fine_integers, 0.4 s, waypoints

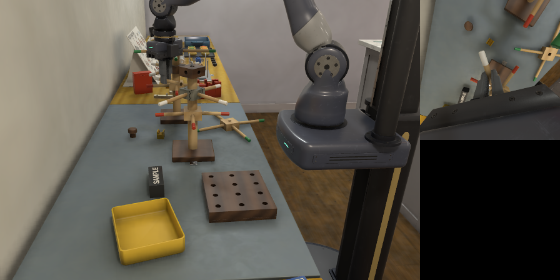R 517 -151 1022, 1 -1 -100, -71 -71 0, 9. Base. Camera 461 1009 1323, -7 -91 -40, -100 7 1
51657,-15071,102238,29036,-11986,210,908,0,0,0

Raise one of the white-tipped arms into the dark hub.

50940,-14316,107059,28941,-11955,571,0,0,0,0
